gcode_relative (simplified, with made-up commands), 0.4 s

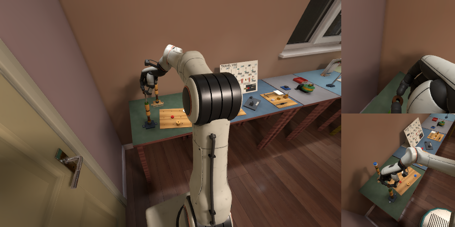R 712 51 295, -8 37 -93, 98 22 0, 7, tips 25 45 155, 25 85 157, 9 62 94, -14 60 84, -30 58 76. Camera 20 128 738, 70 -25 -67, -34 -94 0

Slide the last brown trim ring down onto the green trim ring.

G91 G1 X-0.3 Y-0.5 Z-9.2 A0.0 B0.0 C0.0 S0.0
